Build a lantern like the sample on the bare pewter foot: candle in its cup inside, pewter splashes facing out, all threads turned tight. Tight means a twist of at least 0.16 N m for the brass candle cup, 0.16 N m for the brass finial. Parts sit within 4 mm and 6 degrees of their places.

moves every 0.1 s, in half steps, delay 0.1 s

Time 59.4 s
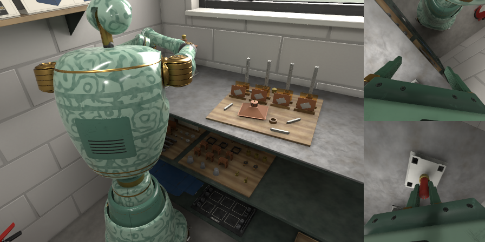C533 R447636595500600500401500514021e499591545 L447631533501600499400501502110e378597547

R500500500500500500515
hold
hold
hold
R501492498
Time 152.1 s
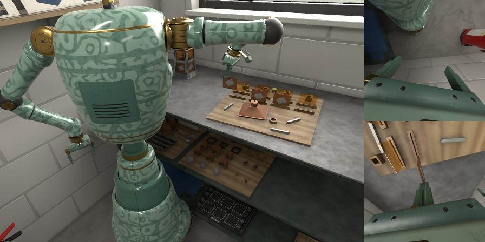C533 R545628552478597514446500416001e571556475 L353716503500600500417500445110e315607474

R407464534
R407464534500502500500
R407462534498504499500
R407462534e489490582
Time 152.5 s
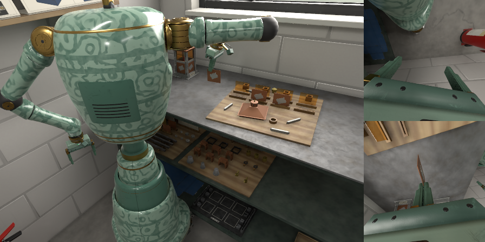C533 R525621560479597514444500417001e571556487 L353716503500600500417500445110e315607474

R404462535501502498500e479486589
R407462534501502498500e475480587
R408464532498502499500
R407462534498502499500
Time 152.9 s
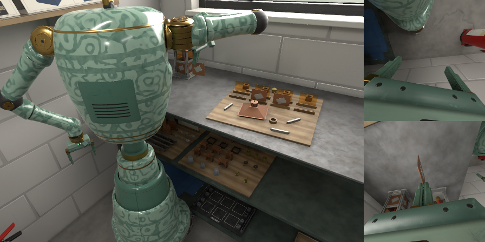C533 R505613567481597513443500418001e567553506 L353716503500600500417500445110e315607474

R407462534500502500500
R408464532500502500500
R408464532500502500500
R407462534500502500500
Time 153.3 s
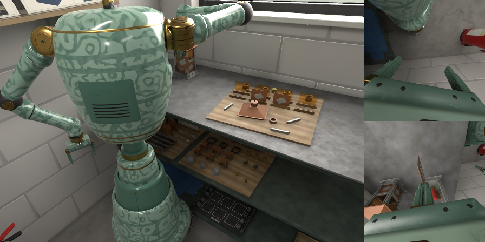C533 R485605574483598512442500419001e557548526 L353716503500600500417500445110e315607474

R408462532498502499500
R408462532499502497500
R408462532501502498500
R410464533500502500500
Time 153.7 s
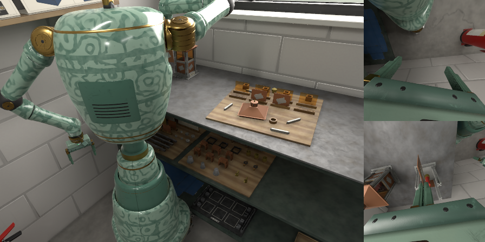C533 R465597582485598511440500420001e541541542 L353716503500600500417500445110e315607474

R420468529500502500500
R433474523
R457494514
R480514507500502500500
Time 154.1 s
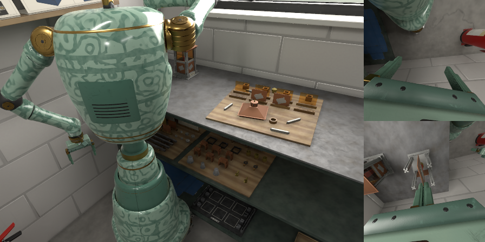C533 R449591588485598511439500421001e524535550 L353716503500600500417500445110e315607474

R497514503
hold
hold
R501500498
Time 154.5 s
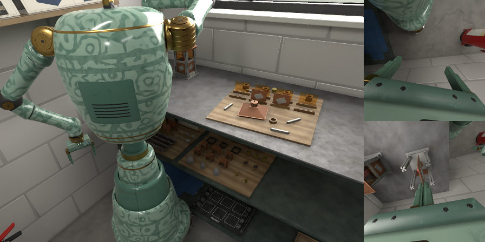C533 R447593588486598511438500421001e521537552 L353716503500600500417500445110e315607474

hold
hold
hold
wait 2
R487498501
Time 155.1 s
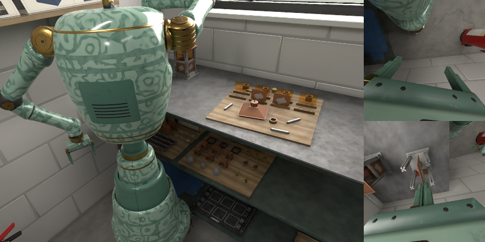C533 R447594588486598511439500421001e521537552 L353716503500600500417500445110e315607474

R471500503
R456500505
R452502505
R462506503
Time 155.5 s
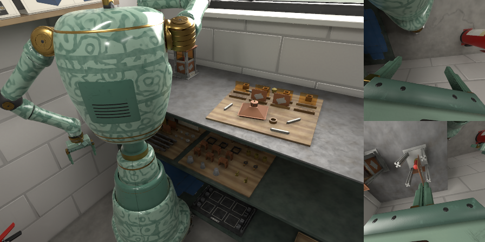C533 R440594589486598511439500421001e516537553 L353716503500600500417500445110e315607474

R475510502
R488514502
R497514501
R499508502
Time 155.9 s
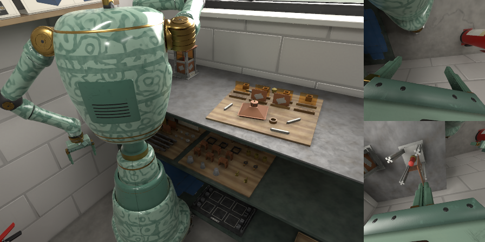C533 R436596590486598511439500421001e510538555 L353716503500600500417500445110e315607474

R497502501501500503500
R501502498504500506500
R506504496507500509500
R507506494509498510500
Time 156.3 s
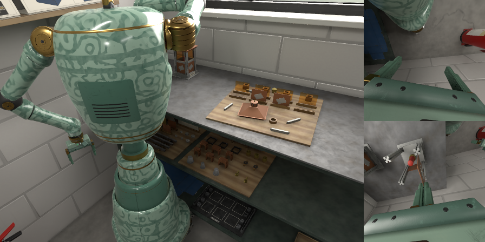C533 R436598590483598513438500421001e511539555 L353716503500600500417500445110e315607474

R507506494508498508500
R504504495503500503500
hold
hold
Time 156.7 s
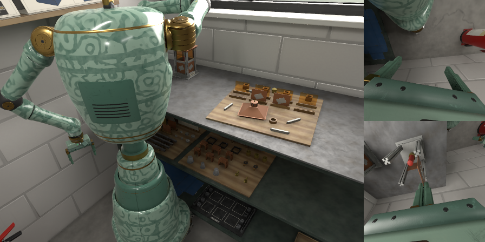C533 R437599589478596517439500421001e516541554 L353716503500600500417500445110e315607474

hold
hold
hold
R501500498
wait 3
R500514500
R500530500
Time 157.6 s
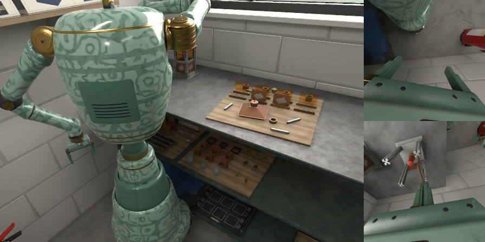C533 R437599589478596517439500421001e516541554 L353716503500600500417500445110e315607474

R501546498
R501556498
R501572498
R501584498e497544503
